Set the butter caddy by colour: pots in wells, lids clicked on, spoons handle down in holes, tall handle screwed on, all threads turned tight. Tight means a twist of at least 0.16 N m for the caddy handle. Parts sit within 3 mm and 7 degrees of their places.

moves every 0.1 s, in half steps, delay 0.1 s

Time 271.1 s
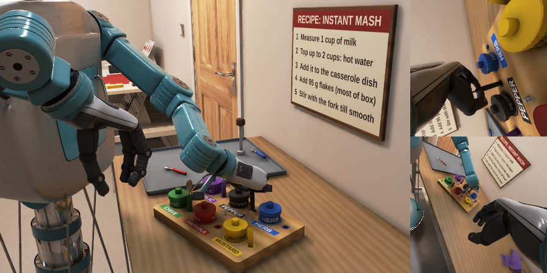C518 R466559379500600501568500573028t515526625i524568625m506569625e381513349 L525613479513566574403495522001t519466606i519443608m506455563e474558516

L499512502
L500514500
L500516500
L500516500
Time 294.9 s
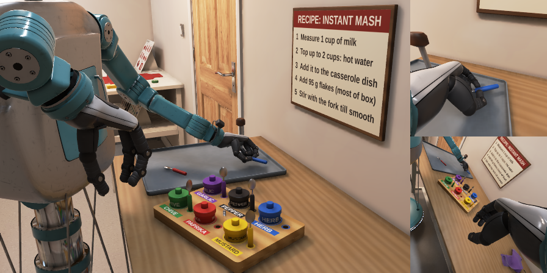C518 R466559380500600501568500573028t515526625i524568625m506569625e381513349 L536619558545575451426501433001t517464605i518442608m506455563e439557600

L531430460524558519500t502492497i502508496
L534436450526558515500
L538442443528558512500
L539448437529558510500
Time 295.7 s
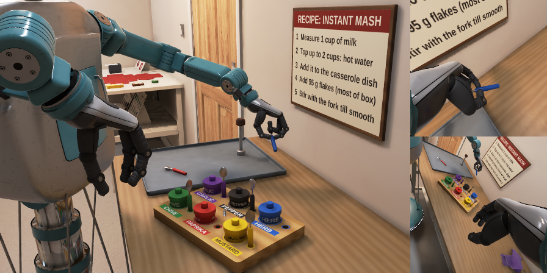C518 R466559379500600500568500573028t515526625i524568625m506569625e381513349 L548599535499595469400500506001t518464606i519442608m506455563e468540592

L524474418530558493500t500495498i500507496e560492439
L521482414530556490500t501496498i501506496e553496435
L516482414527556487500t501497498i501505497e549494435
L510486413526556484500t501497499
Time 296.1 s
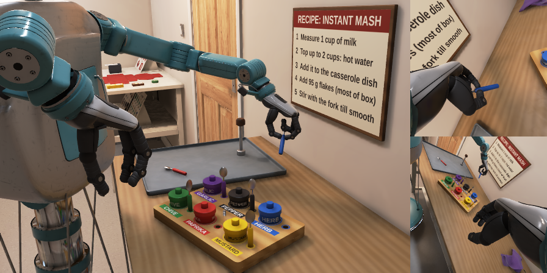C518 R466559379500600501568500573028t515526625i524568625m506569625e381513349 L553594516497600495414500551001t518464606i519442608m506455563e480538579

L508490412524556483500t501496498
L504496412522556480500t501495498i501506497
L499496414519556476500t501494497i501507496
L491500415517556475500t500493497
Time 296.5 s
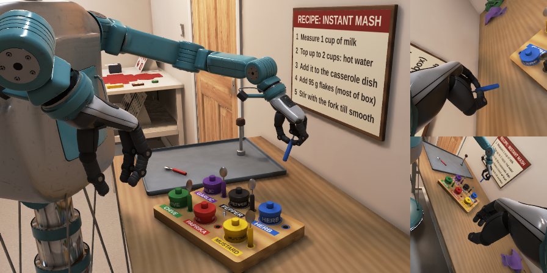C518 R466559379500600501568500573028t515526625i524568625m506569625e381513349 L554593500511599508438501578001t518465606i519443608m506455563e486538566

L489504416515556474500t501492496i502508495
L486510417512558472500
L483512418508558471500
L479516422505556471500e504508466
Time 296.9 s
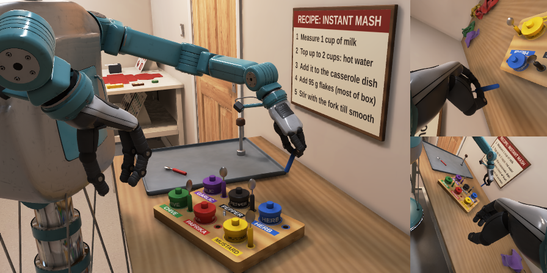C518 R466559379500600501568500573028t515526625i524568625m506569625e381513349 L552594480537593507480500598001t518465606i519443608m506455563e488540556

L475520425504556470500
L474526427500556469500
L473534430497556471500
L474542440492556471500
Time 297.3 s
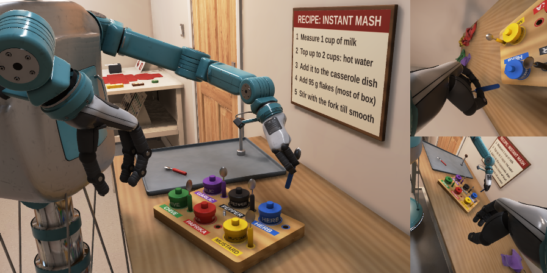C518 R466559379500600501568500573028t515526625i524568625m506569625e381513349 L548598465554584491516500599001t518465606i519443608m506455563e487544549

L476550450489554472500
L485556468491544478500
L493554483493532483500
L496536494496518489500t501493497i501508496
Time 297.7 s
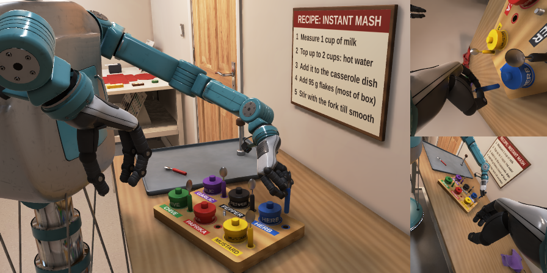C518 R466559379500600501568500573028t515526625i524568625m506569625e381513349 L544608455559573466549501587001t518465606i519443608m506455563e482554541

Lt500496499i500505497m500500499
Lt500497499i500504498
Lm500501500
hold
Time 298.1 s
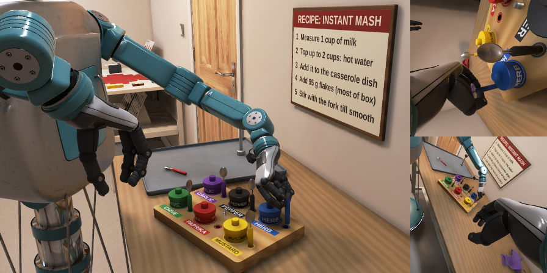C518 R466559380500600501568500573028t515526625i524568625m506569625e381513349 L543611455560571462554500584001t518465606i519443608m506455562e481555540

Lm500500501
hold
L500500500500502500500
hold
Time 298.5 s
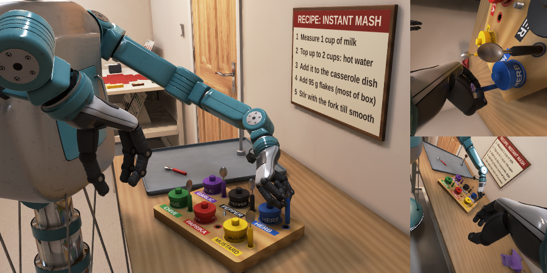C518 R466559379500600501568500573028t515526625i524568625m506569625e381513349 L544611455560571462554500584001t518465606i519443608m506455563e481555540

hold
hold
L496504498506500501500
L494506499511500501500
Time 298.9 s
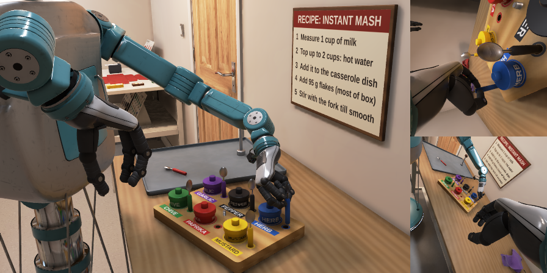C518 R466559380500600501568500573028t515526625i524568625m506569625e381513349 L543612455559571463554498584001t518465606i519443608m506455563e482555539

L496508498508500502500
L500510500
L500512500
L499512502
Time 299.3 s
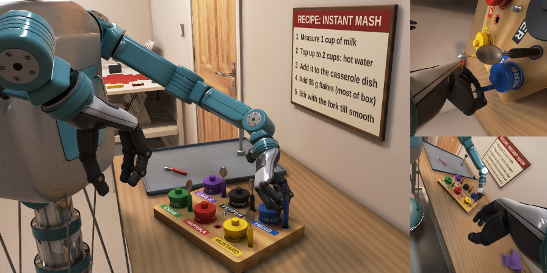C518 R466559379500600501568500573028t515526625i524568625m506569625e381513349 L543614455559573465554496584001t518465606i519443608m506455563e482555538

L500512500
L500516500
L500518500
L500516500
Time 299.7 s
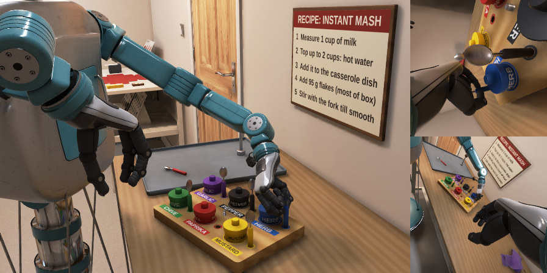C518 R466559379500600501568500573028t515526625i524568625m506569625e381513349 L543617455559573465554496584001t518465606i519443608m506455563e481556536

L500508500
hold
L500500500
hold
Lt500498499i500503498
Lt500499500i500501500
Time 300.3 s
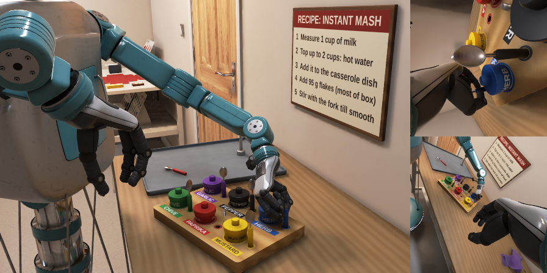C518 R466559379500600501568500573028t515526625i524568625m506569625e381513349 L543618455559573465554496584001t518465606i519443608m506455563e480556535

Lt500501500i500499500
Lt500502500i500498500
Lt500503500
Lt500503500i500496500m500500501
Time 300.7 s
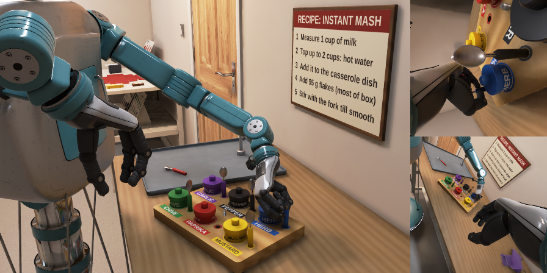C518 R466559379500600501568500573028t515526625i524568625m506569625e381513349 L543618455559573465554496584003t518466606i518441608m506455563e480556535

Lt500503500i500495500m500501505
Li499496500m500500506
Lm500500506
Lm500501505
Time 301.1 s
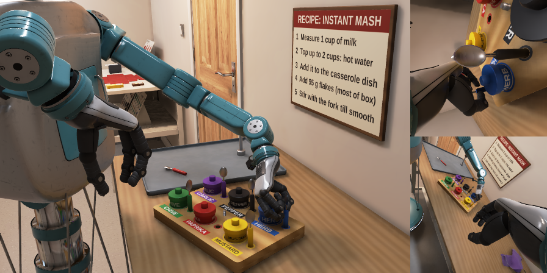C518 R466559379500600501568500573028t515526625i524568625m506569625e381513349 L543618455559573465554496584008t518469606i518436608m506455569e480556535

L497496501m500501504
L487474507m500501503
L477450515m500500502e515478568
L480420512
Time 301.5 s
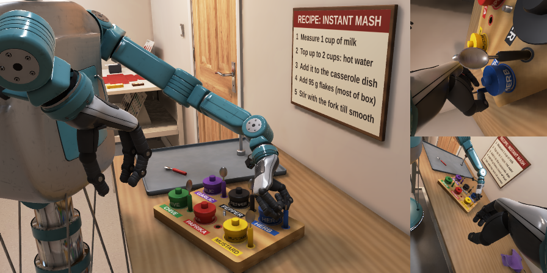C518 R466559379500600501568499573028t515526625i524568625m506569625e381513349 L541614456559573466554496584008t518469606i518436608m506457573e482554543

L490400506
L498392499
L500400500
L500420500
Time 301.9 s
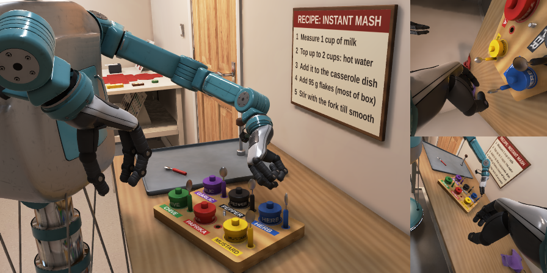C518 R466559379500600501568499573028t515526625i524568625m506569625e381513349 L539594457559573466554496584008t518470606i518436608m506457574e487544551

L500444500e512468511
L501470498
hold
L500500500
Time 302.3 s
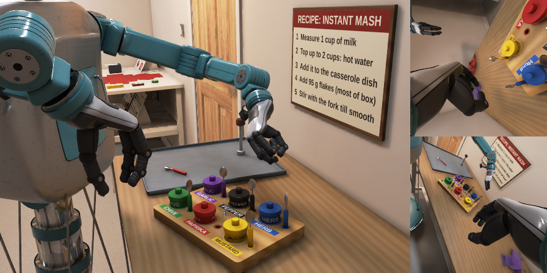C518 R466559379500600501568500573028t515526625i524568625m506569625e381513349 L539584457559573465554496584008t518470606i518436608m506457574e489540552

hold
B499500500
B491500500
B476500500
B461499499
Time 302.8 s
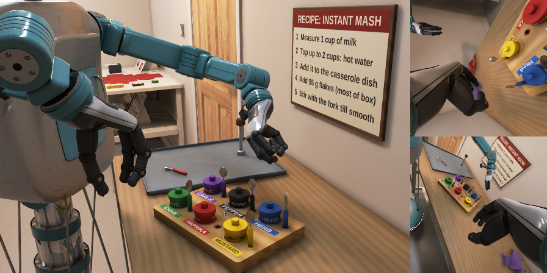C518 R463559380499600501568500573028t515526625i524568625m506569625e377513350 L536584458558573466554496584008t518470606i518436608m506457574e484540554

B451499499
B447499499
B451499499
B462499499
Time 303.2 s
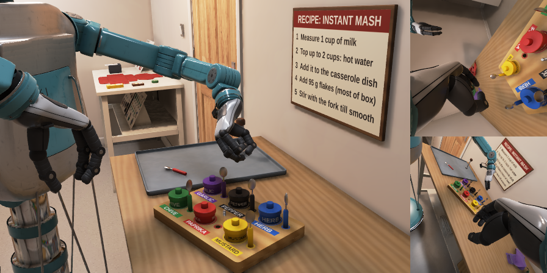C518 R442559384500600501568499573028t515526625i524568625m506569625e355513355 L515584462559573465555496584008t518470606i518436608m506457574e463540558

B478499500
hold
hold
hold
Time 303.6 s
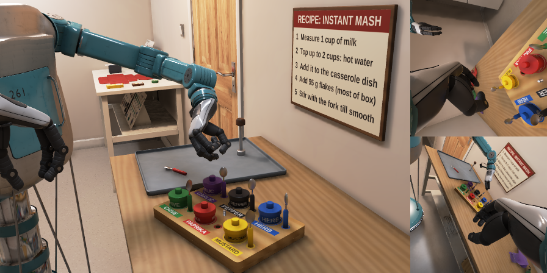C518 R434559386500600501568500573028t515526625i524568625m506569625e349513356 L508584463559573465555496584008t518470606i518436608m506457574e457540559

hold
hold
hold
hold
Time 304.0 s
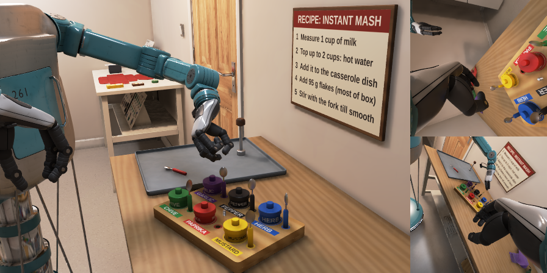C518 R434559386500600501568500573028t515526625i524568625m506569625e350513356 L508584463559573465555496584008t518470606i518436608m506457574e458540559

hold
hold
R529496505505500494500 L502492528504478506500
R561496513513500488500 L504486558506458514500
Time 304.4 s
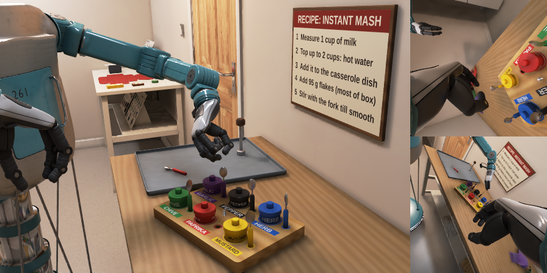C518 R435559386501600501568499573028t515525625i524568625m506569625e351514356 L508584463559574466553496584008t518470606i518436608m506457574e458539561

R585510518520500483500 L506486577506446519500
R595530521522500480500 L503492582504440522500
R585556518522502480500 L500496585503438524500
R565574513519502480500 L497500586502438523500
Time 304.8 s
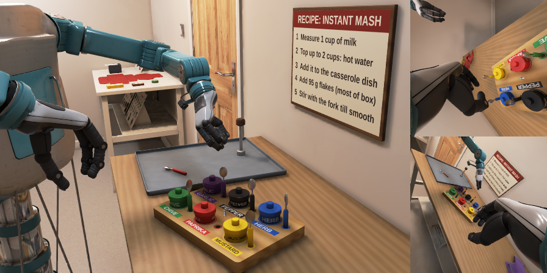C518 R455564390514598517567478571028t515526625i524568625m506569625e364519356 L509581483555584497511497599008t518470606i518436608m506457574e456535573

R539572506515502483500 L494504587497440523500
R517558502511502488500 L490504587495440522500
R504532500 L485506587494438521500
R500512500502500496500 L481508587492438521500
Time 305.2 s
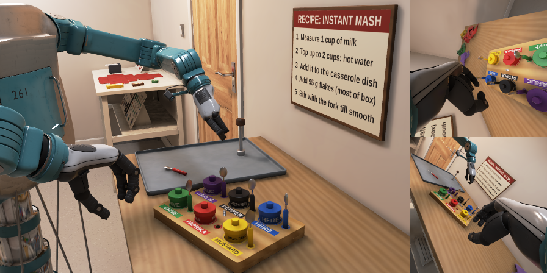C518 R461576392523594524565467568028t515526625i524568625m506569625e367525356 L507582500540591514473497596008t518470606i518436608m506457574e451535583

L476512587487438521500
L473514585486440520500
L469518583485440517500
L466520581484440514500e456492552
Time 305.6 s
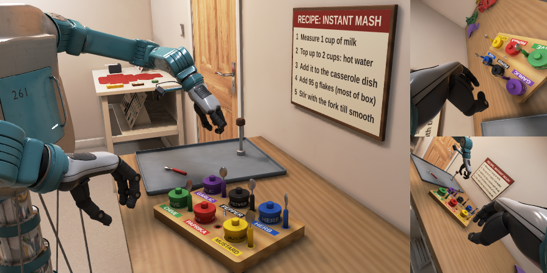C518 R461576392524594525564465568028t515526625i524568625m506569625e367525356 L501585519518597518434499575008t518470606i518436608m506457574e443536595

L462522579482440513500
L459526578480438512500
L453530575479438510500
L451532571479440507500
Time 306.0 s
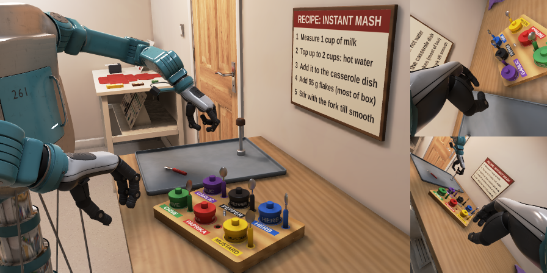C518 R461576392524594525565466568028t515526625i524568625m506569625e367525357 L492590536503600509408499539008t518470606i518436608m506457574e432534606

L448538568479440503500
L445542564479440503500
L445548560478440500500
L445554555478438495500
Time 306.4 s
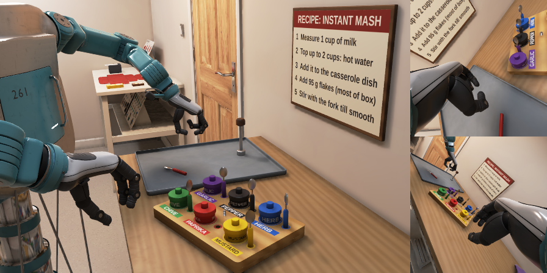C518 R461576392524594525564466568028t515526625i524568625m506569625e367525356 L481599550500600493400499496008t518470606i518436608m506457574e420531614

L446562549479438494500
L450568542479440492500
L461576534480440490500
L468582524481440488500t500501500e499554484
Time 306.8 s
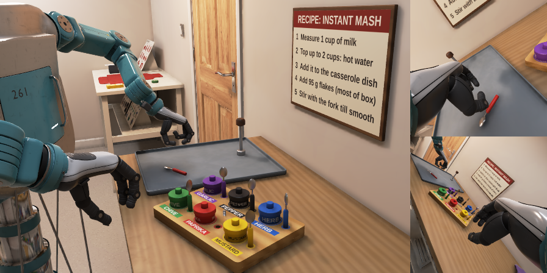C518 R461576392524594525565466568028t515526625i524568625m506569625e367525356 L471612559511597480412500453008t518470606i518436608m506457574e415534616

L480576512486452488500
L491562504491466491500
L497536501496482496500
hold
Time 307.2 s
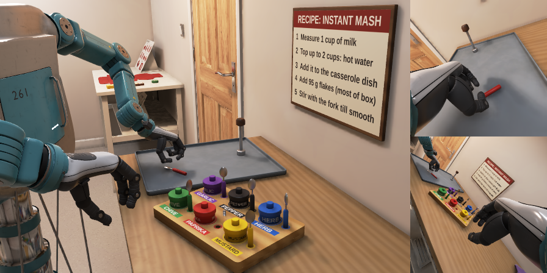C518 R461576392524594525565466568028t515526625i524568625m506569625e367525356 L468627562525594476431500428009t518470606i518436608m506457574e415544612

L500500500
hold
hold
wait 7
L503520499
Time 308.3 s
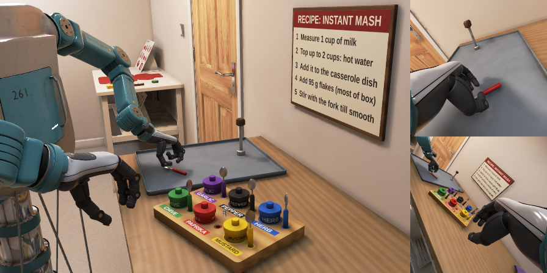C518 R461576392524594525565466568028t515526625i524568625m506569625e367525356 L468627562525594476431500428009t518470606i518436608m506457574e415544612

L503536499502500501500
L500536500
L500524500
L500514500
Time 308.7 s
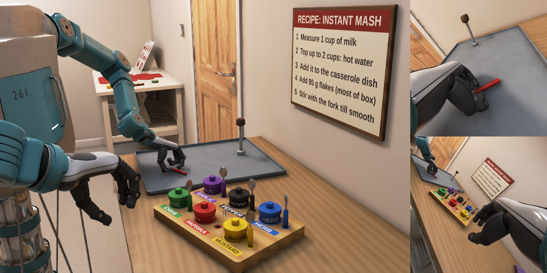C518 R461576392524594525565466568028t515526625i524568625m506569625e367525356 L468634562524594477431500427009t518470606i518436608m506457574e415548609

hold
hold
R500500500 Lt499497500i500503500
Lt500495500i501505500
hold
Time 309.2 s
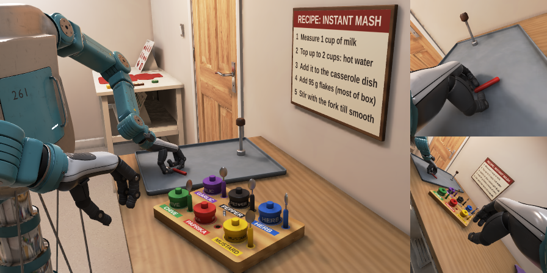C518 R461576391524594525565466568028t515526625i524568625m506569625e367525356 L468634562525594477431500427006t518468606i518438608m506457574e415549609

Li501505500
Li500505500
Lt500501500i499500500
Lt500500499i500502499m500500499
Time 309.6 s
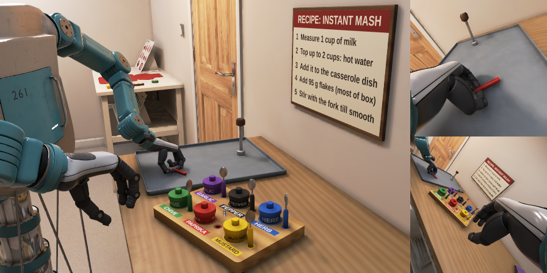C518 R461576392524594525565466568028t515526625i524568625m506569625e367525356 L468634562525594477431500427002t518466606i518442608m506457574e415549609

Lt500496497i501504497m500500497
Lt500493497i501507497
Li501506497m500500497
Lt500496499i501505499m500500497
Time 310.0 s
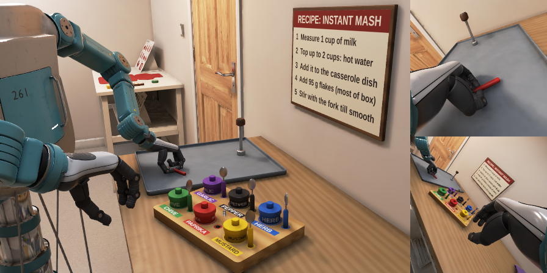C518 R461576392524594525565466568028t515526625i524568625m506569625e367525356 L468634562525594477431500427000t518465605i519444607m506456571e415549609

Lt501495498i501505498m500500497
Lm500500497
Lm500500497
Lt500494498i501506497m500500497
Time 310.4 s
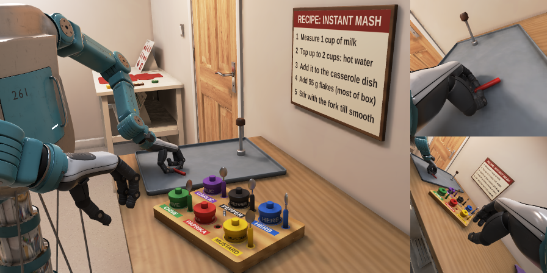C518 R461576392524594525565466568028t515526625i524568625m506569625e367525356 L468634562525594477431500427000t518465605i519444607m507456566e415549609

L503498499t500493497i501507496m500500497
L521480499500498500500m500500497
L543464499i501507497m500499498
L576468500500496500500t501496499i501504499
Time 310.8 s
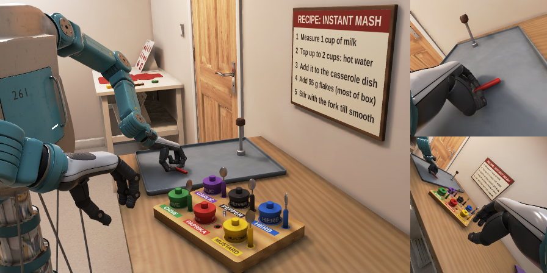C518 R461576392524594525565466568028t515526625i524568625m506569625e367525356 L472630562525594477432500427000t518465605i519444607m507456563e416547609

L603480500500494500500t501497499e539506477
L617490499500494500500e547514465
L620494498500494500500t501496498e550518458
L619500500500494500500t501495498i501506497e552522450
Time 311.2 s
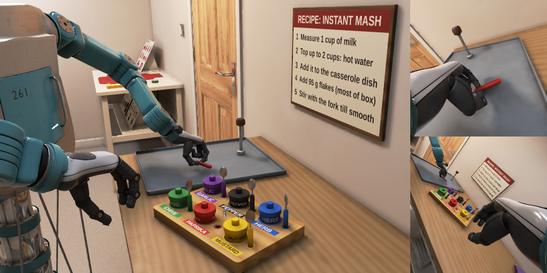C518 R461576392524594525565466568028t515526625i524568625m506569625e367525356 L499628561525594478435500424001t518465606i519444608m507455563e425550602

L618502501t501494497e551522443
L614508500501496498500t500493497i501507496e553520435
L604512499501494498500t500492497i501508496
L574522499i501508495
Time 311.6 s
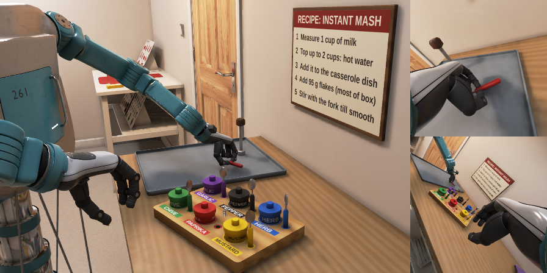C518 R461576392524594525565466568028t515526625i524568625m506569625e367525356 L520629561526594479438500422000t518465606i519444608m507455563e437554589

L542528501t501492496
L515524501501498498500
L504512500
L500506500t501493497i501507496
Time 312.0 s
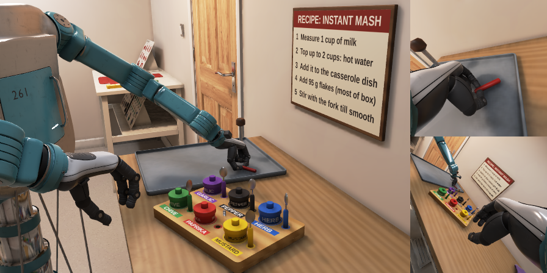C518 R461576392524594525565466568028t515526625i524568625m506569625e367525356 L526634561527594480439500421000t518465606i519444608m507455563e439557582

Lt501496499i501504498m500499499
Lt501497499i501503498
Lm500500501
hold
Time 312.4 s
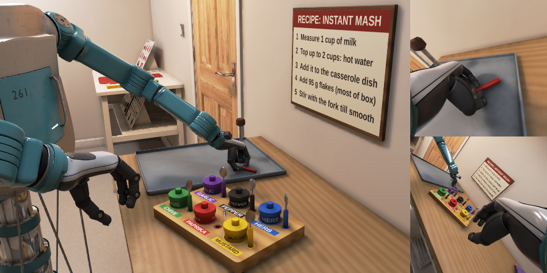C518 R461576392524594525565466568028t515526625i524568625m506569625e367525356 L526634561527594480439501421001t518465606i519443608m506455563e439557582

hold
Lt500498499i500502499m500500499
Lt499500500i500501500
Lt500501500i500499500
Lt500502500i500498500
Lt501503501i500498500
Lt500503501i500497500
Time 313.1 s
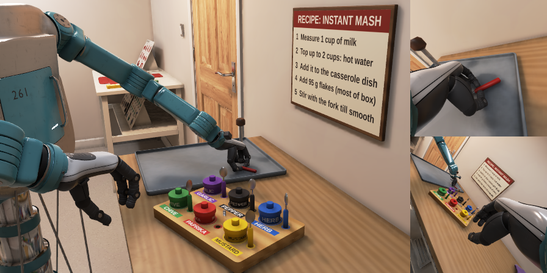C518 R461576392524594525565466568028t515526625i524568625m506569625e367525356 L526634561527594480439501421004t518467606i519441608m507455562e439557582

Lt500506502i499493500m500501504
Lt499507502m500501506
Lt499506501m500500507
Lt498504499m500500506
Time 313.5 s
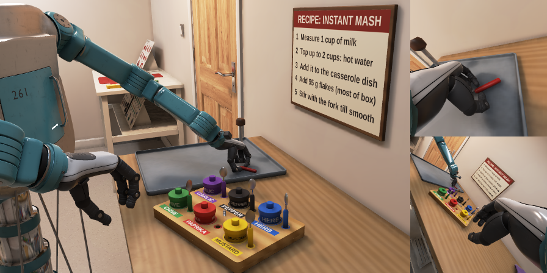C518 R461576392524594525565466568028t515526625i524568625m506569625e367525356 L526634561527594480439501421013t518473607i518435608m507456568e439557582

L500490500497500496500m500500505
L499468502492500489500m500501504
L498458504481500475500i500501500
L496468503471502461500t500497499i500503498m499500500
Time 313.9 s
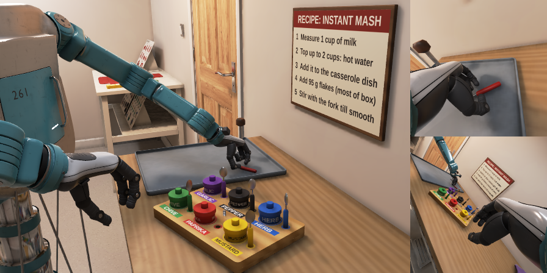C518 R461576391524594525565466568028t515526625i524568625m506569625e367525356 L526628561535590474439501421015t516475606i518434608m507457574e436556588

L499486502466502456500t501498500i500501500m500500501
L503502499472502463500t501497500
L502510496480500477500i500503500m500500499e479520498
L499508497490500488500i500501500m500499500
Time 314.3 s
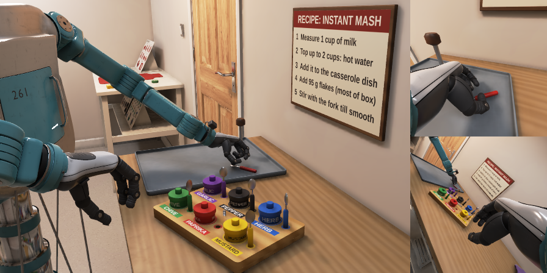C518 R461576392524594525565466568028t515526625i524568625m506569625e367525356 L527627560556570456438500421010t517472606i518437608m506457574e429560592

Lt500498500i500502499
Li500499500m500500501
hold
hold
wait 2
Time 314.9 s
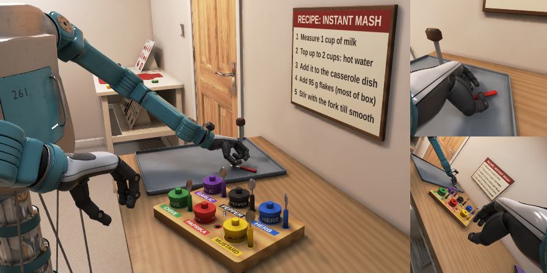C518 R461576392524594525565466568028t515526625i524568625m506569625e367525356 L527627560556570456438500421009t517470606i518436608m506457574e428560591

hold
L498518499500504500500
L498534499500506500500
L498536499e493524479
L500524500500502500500e493520483
